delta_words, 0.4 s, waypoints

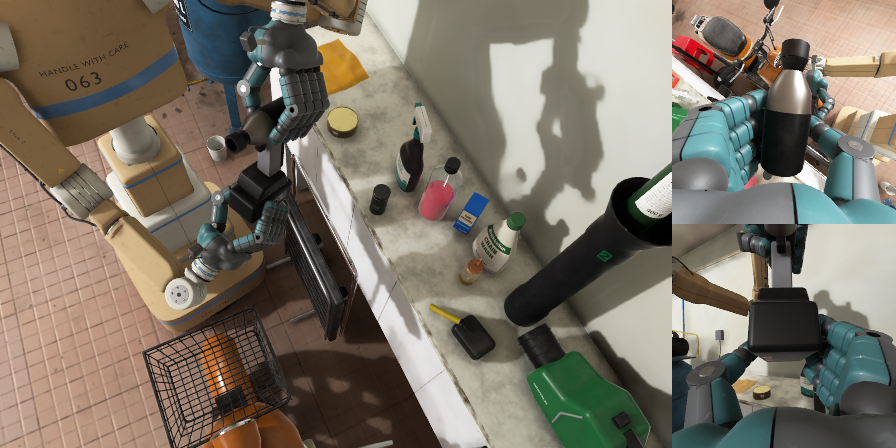R -116 967 541, 60 -47 65, 75 5 -66, 68, tips 0 -48 180, 43 45 184, 14 45 184, -14 45 184, -43 45 184. L -70 753 585, -12 78 -61, -86 23 46, 46, tips 0 40 181, 43 -31 183, 14 -31 183, -14 -31 183, -43 -31 183. Camera 1243, 5 89 45, 100 -6 0

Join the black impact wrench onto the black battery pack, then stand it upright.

R up 4 away 1 tipaway 0 close 15t500512498i500495499m500495499r500494499l500495499 L up 3 tipaway 0 close 15t500476494i500508498m500509498r500509498l500509497
